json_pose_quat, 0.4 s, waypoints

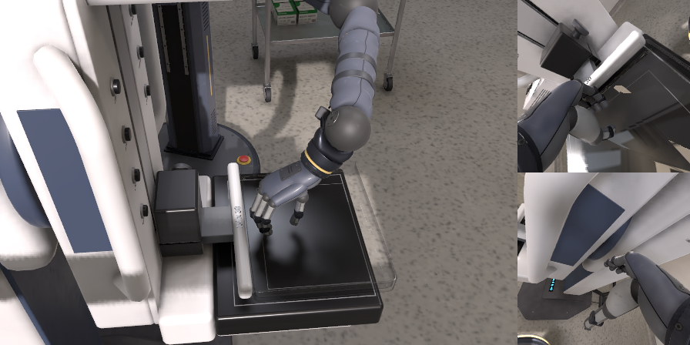R 435 70 311, 0 0 -100, 100 0 0, 96, tips 15 -12 123, 21 106 124, 4 106 125, -13 107 122, -28 104 102. L 541 463 25, 13 5 -99, -35 94 0, 34, tips 15 -22 124, 21 -71 125, 4 -71 125, -13 -71 122, -28 -74 109. Camera 1144 590 723, -70 -20 -68, -27 96 0
{"right": {"position": [0.435, 0.070, 0.311], "rotation": [0.000, 0.707, 0.707, 0.000], "gripper": 0.096, "thumb": [0.015, -0.012, 0.123], "index": [0.021, 0.106, 0.124], "middle": [0.004, 0.106, 0.125], "ring": [-0.013, 0.107, 0.122], "little": [-0.028, 0.104, 0.102]}, "left": {"position": [0.541, 0.463, 0.025], "rotation": [0.070, -0.178, 0.982, 0.013], "gripper": 0.034, "thumb": [0.015, -0.022, 0.124], "index": [0.021, -0.071, 0.125], "middle": [0.004, -0.071, 0.125], "ring": [-0.013, -0.071, 0.122], "little": [-0.028, -0.074, 0.109]}}

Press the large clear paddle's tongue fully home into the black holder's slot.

{"right": {"position": [0.436, 0.070, 0.311]}, "left": {"position": [0.546, 0.450, 0.025], "rotation": [0.070, -0.178, 0.981, 0.014], "index": [0.021, -0.071, 0.126]}}
